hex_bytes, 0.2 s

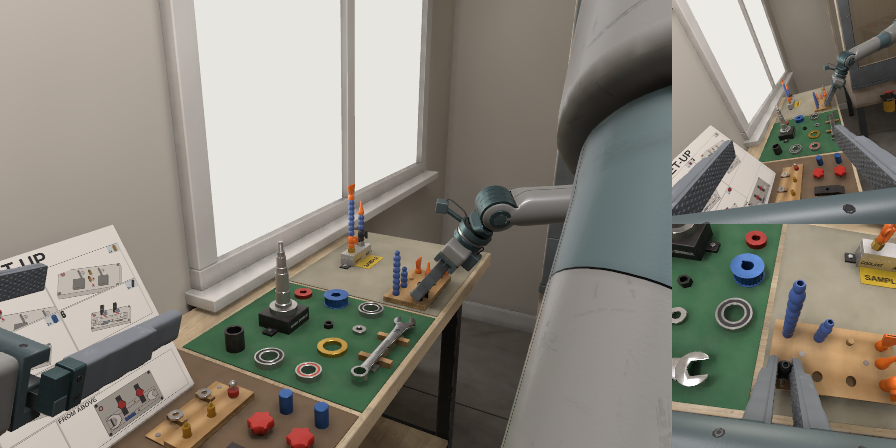R 179 492 1007, -49 82 29, 50 0 87, 16. L -208 196 388, 25 22 94, 94 19 -29, 128. Base. Camera 525, 0 31 95, 100 1 0

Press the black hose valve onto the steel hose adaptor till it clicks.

800800800800800800FFF800800800800800800000800800800
